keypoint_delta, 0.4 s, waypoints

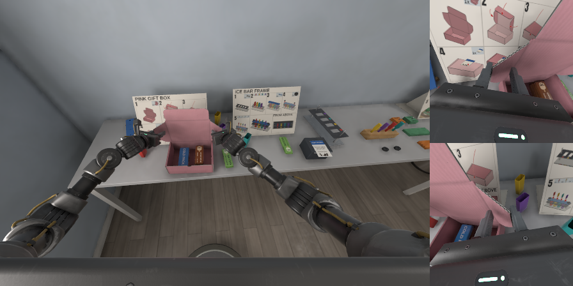R 14 575 560, -31 47 83, 94 0 35, 37. L -290 575 549, 23 47 85, 96 0 -27, 38. Base. Head 0 50. Camera 1619, 0 77 64, 100 0 0

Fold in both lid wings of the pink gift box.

R442501470582499530532499495 L558500476424500521478500492 B500500500 E499500
